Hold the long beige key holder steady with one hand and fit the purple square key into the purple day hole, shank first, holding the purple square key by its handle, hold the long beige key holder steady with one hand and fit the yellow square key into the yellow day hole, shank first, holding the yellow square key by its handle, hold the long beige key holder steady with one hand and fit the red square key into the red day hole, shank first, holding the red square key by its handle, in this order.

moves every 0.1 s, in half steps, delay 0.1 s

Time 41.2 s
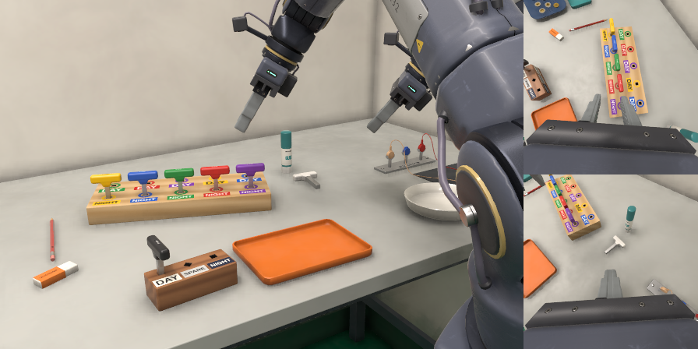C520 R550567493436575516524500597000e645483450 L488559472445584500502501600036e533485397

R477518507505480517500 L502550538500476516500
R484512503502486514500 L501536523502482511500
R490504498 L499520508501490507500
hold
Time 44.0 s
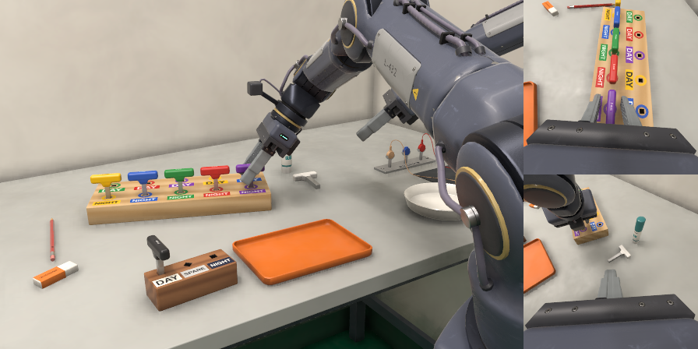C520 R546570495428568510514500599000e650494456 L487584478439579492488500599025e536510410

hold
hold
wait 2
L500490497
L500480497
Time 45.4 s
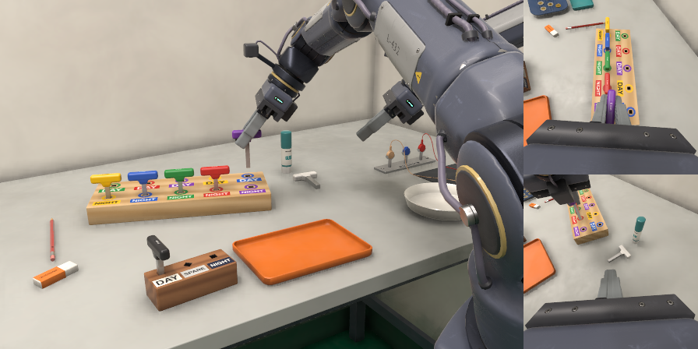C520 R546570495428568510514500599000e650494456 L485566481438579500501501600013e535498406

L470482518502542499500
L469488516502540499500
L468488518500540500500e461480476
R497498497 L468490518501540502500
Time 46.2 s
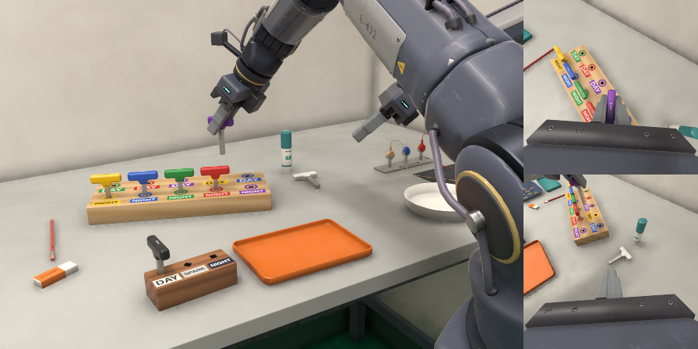C520 R541571495428568510514500599000e646495457 L472562488449579535557500582013e520489396

R420512493 L467498511500540500500
R410514494 L467498511500540500500
R407514494 L467500511502540499500
R408516492501500502500 L470500511502542499500
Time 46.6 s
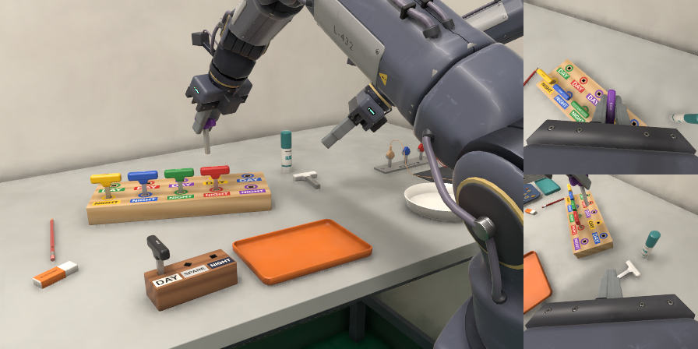C520 R523574494428568510514501599000e630498459 L465562491461579547578500563013e509492391

R410518494 L470502508501542502500
R410522494 L470504508501542502500
R413526494 L470506508500540500500
R418530495 L471510507500540500500
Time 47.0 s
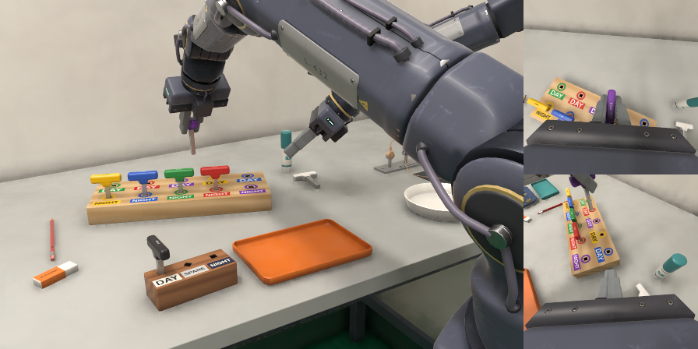C520 R505579493427568510514500599000e613505459 L459564493477579557593500538013e497500387

R435530496 L477514504500538500500
R452528497 L483520502500534500500
R473522500 L492524499501524502500
R486518499 L499526498501516502500
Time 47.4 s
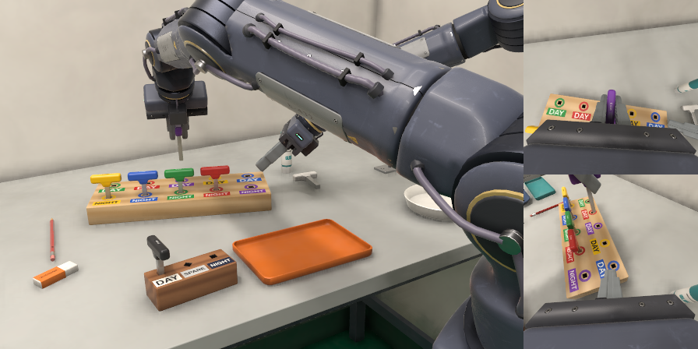C520 R494585492427568510514500599000e602513457 L454568494490579561599500516013e491511387

R497508500 L502516499
hold
hold
hold
L503498497
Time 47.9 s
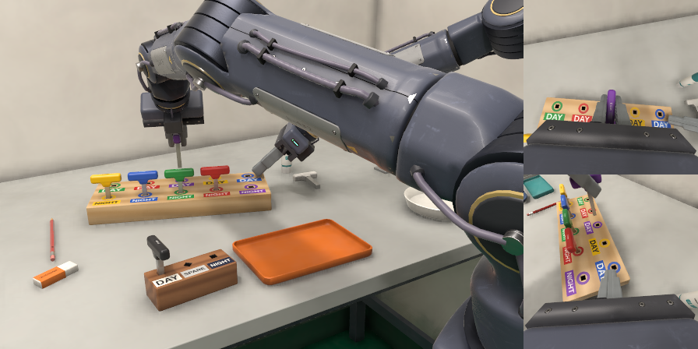C520 R493587492427568510514500599000e601514457 L454570494492579561599500512013e490513387

R502498499
hold
R503498500
hold
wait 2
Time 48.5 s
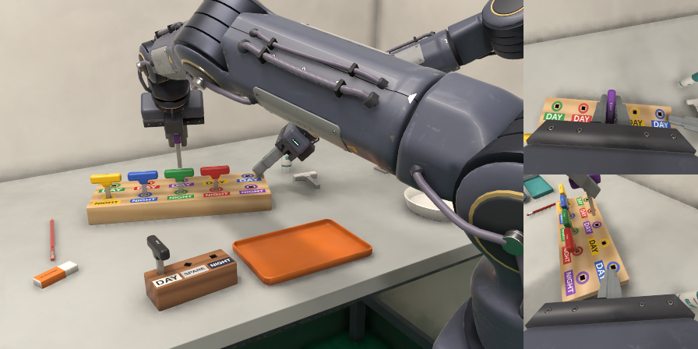C520 R493587493427568510514500599000e601514457 L454570494492579561599500513013e490513387

hold
R503502497
R503506497
R502510499
R502508499
hold
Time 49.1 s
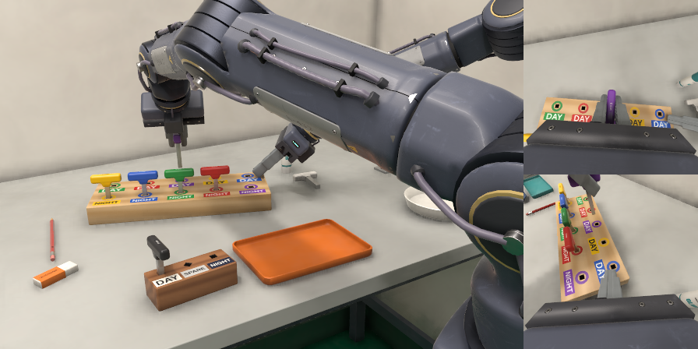C520 R493587493427567510514500599000e601515458 L454570494492579561599500513013e490513387

R503510497
hold
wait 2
L502502499
R503512495 L503508500
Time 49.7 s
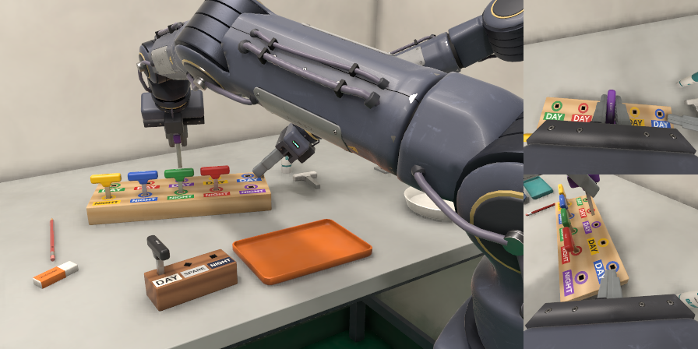C520 R493587493427567511514500599000e602515458 L454570494492579561599500513013e490513387

L503512500
L502510499
R502510496 L500508500
L502510499
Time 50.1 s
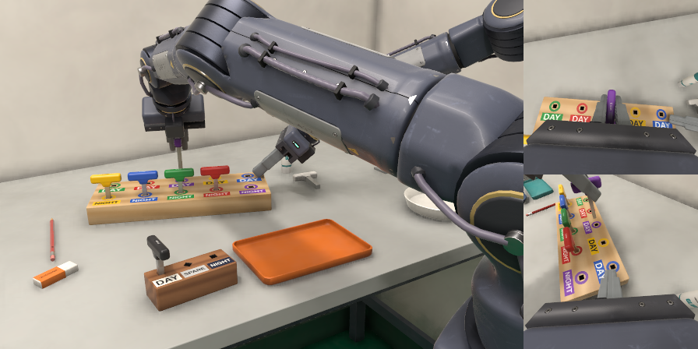C520 R493587493426567511514500599000e602515458 L454573494492579561599500513013e490514387

L503510500
L503510497
L502510499
L502512499
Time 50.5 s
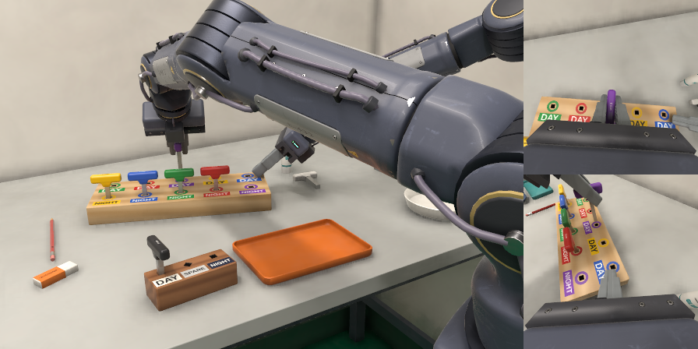C520 R493587493427567511514500599000e601515458 L455575495492579561599500513013e490516387

L502510499
L503510497
L502510496
L500510497
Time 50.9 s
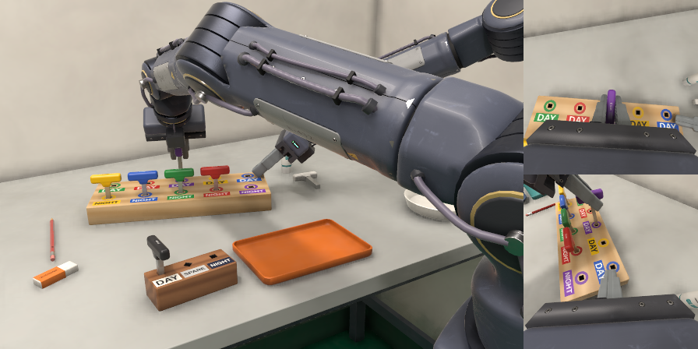C520 R493587493427567511514500599000e601515458 L455578495492579561599500513013e490517388

L502510499
L502510499
L502510499
L502512499
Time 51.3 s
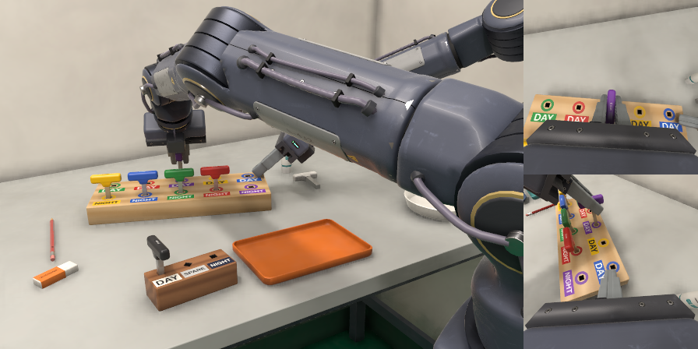C520 R493587493427567511514500599000e601515458 L454580495492579561599500513013e490518388

L502510499
L502510499
L502510499
L502510499
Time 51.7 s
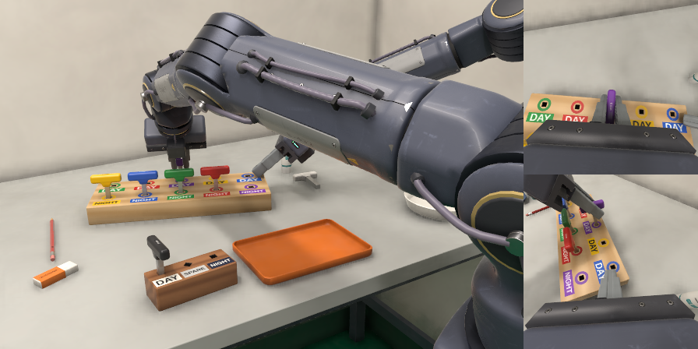C520 R493587493427567511514500599000e601515458 L454583495492579561599500513013e490519388

L502510499
L502508499
hold
hold
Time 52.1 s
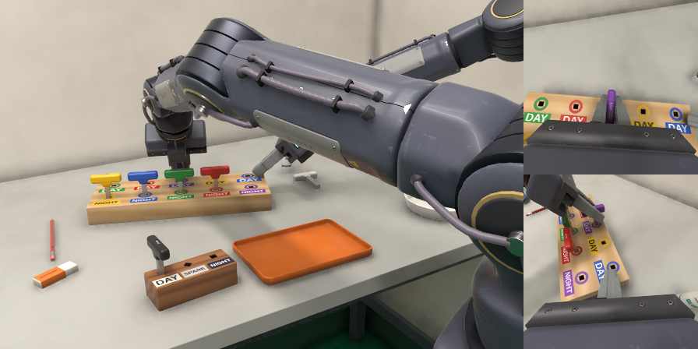C520 R493587493427567511514500599000e601515458 L454584495492579561599500513013e490520388

L502502499500500500523
hold
hold
hold
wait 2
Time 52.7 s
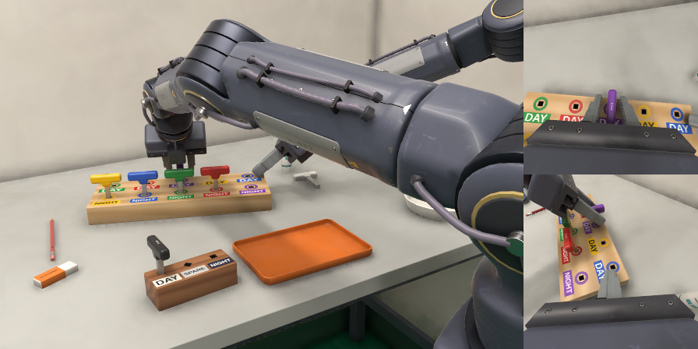C520 R493587493427567511514500599000e601515458 L454585495492579561599500513036e490521388

hold
hold
hold
hold
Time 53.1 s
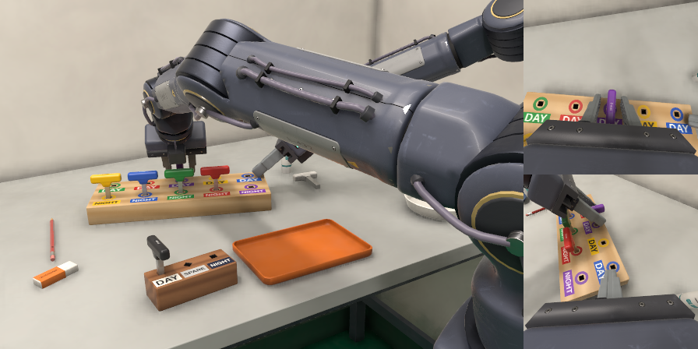C520 R493587493427567511514500599000e601515458 L454585495492579561599500513036e490521388

L504498499
hold
hold
L503498500
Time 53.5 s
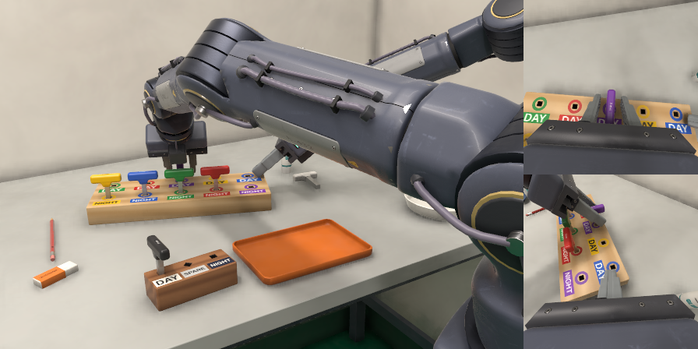C520 R493587493427567511514500599000e601515458 L455585495492579561599500513036e490520388

hold
L502498499
L500484497
L502466499
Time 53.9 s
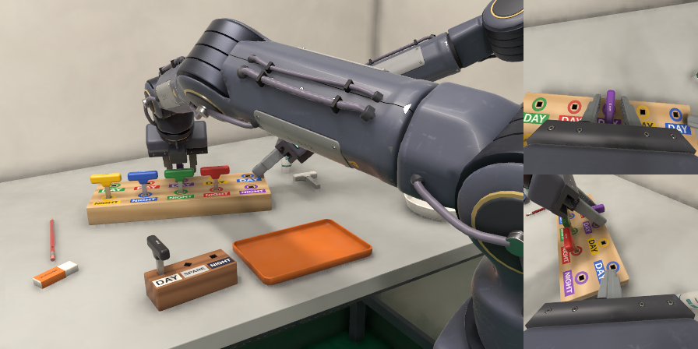C520 R493587493427567511514500599000e601515458 L455584495492579561599500513036e490520388

L503448497
L500440497500500500507
L481454485503500500500
L460474469508500501515
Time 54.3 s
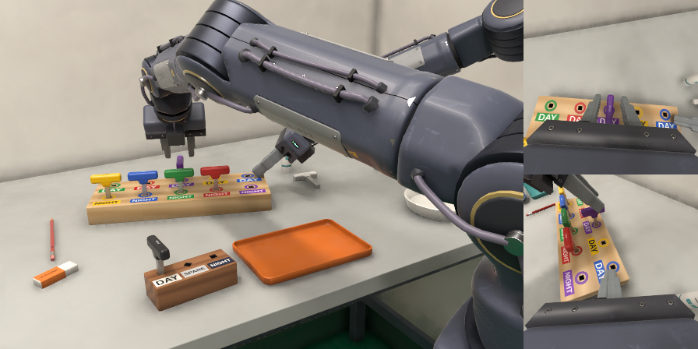C520 R493587493427567511514500599000e601515458 L454574494492578562599500513038e490515387

L435490453514500501500
L424492447517500501507e449514438
L420496442518500503500
L420498442520500504500
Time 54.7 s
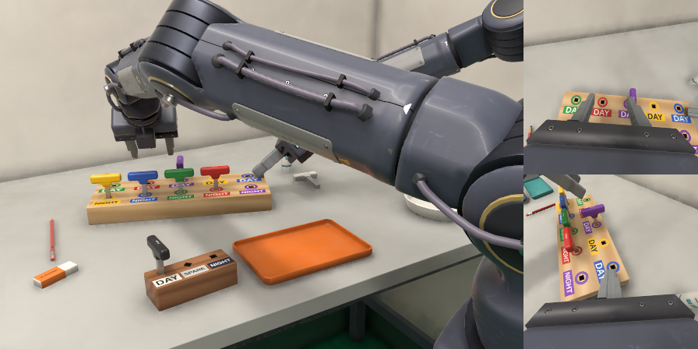C520 R493587493427567511514500599000e601515458 L439572484491571570599500513058e480515374

L424500447518500503500
L431500451517500501500
L453506464511500501500
L473512478507500502500
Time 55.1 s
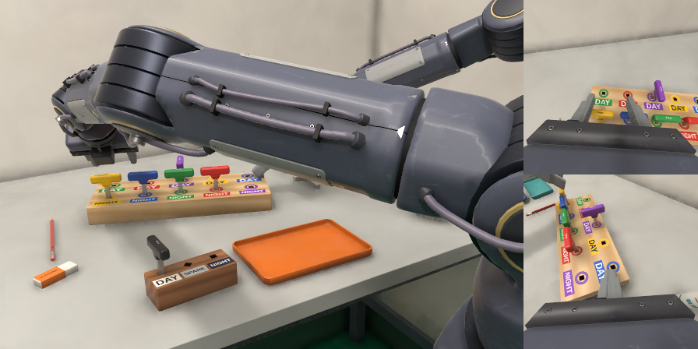C520 R493587493427567511514500599000e601515458 L425573474490562577599500513058e473521364

L489508491
hold
R505510496
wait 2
L503502500
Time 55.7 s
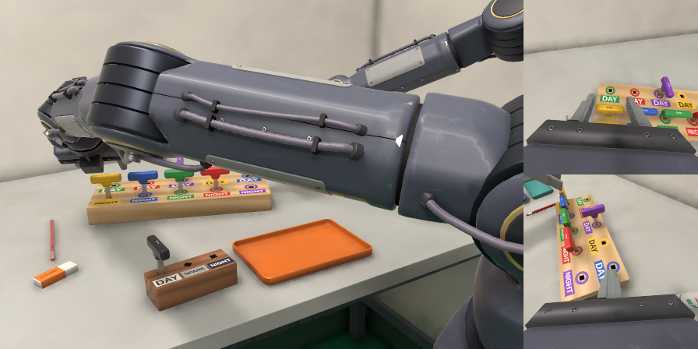C520 R493587493427567511514500599000e602515458 L423574473490561578599500513058e473523363

L504504502
L504508502
L503508500
L502510499
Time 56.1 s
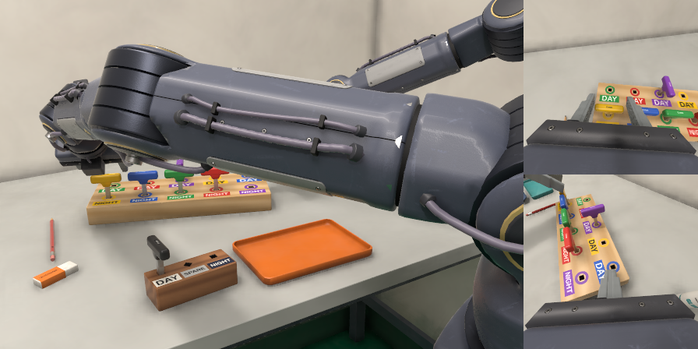C520 R493587493427567511514500599000e602515458 L423576473490561578599500513058e473524364

L502512499
L503518500
L503498500
hold
